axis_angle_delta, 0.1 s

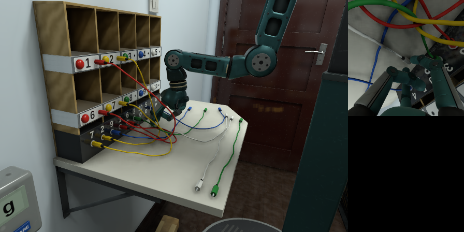R 410 163 25, 49 17 -86, 81 29 52, 30, tips 0 30 106, 17 10 153, -18 10 152. Base. Camera -150 751 353, 60 -72 -35, -76 -65 4

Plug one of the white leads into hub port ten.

position: -0.1 0.1 -1.4; rotation: 0.20 0.47 -0.86 0.9; gripper: 3.0; thumb: 0.0 0.0 0.0; index: 0.0 0.0 0.0; middle: 0.0 0.0 0.0
